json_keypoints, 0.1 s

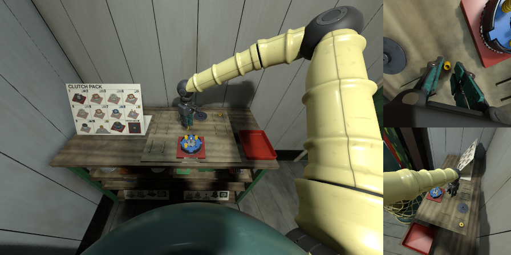R 707 -34 860, 0 0 -100, -63 78 0, 28. Base. Head -5 45. Camera 131 -8 1395, 71 -7 -71, -9 -100 0
{"arm": {"points": [706.6, -34.0, 979.7, 721.7, -52.4, 859.7, 691.5, -15.2, 859.7]}, "base": [0.0, 0.0, 0.000], "head": [-0.094, 0.783]}

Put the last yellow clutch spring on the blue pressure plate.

{"arm": {"points": [704.6, -36.2, 961.5, 719.7, -54.5, 841.4, 689.5, -17.3, 841.5]}, "base": [0.1, 0.0, 0.000]}
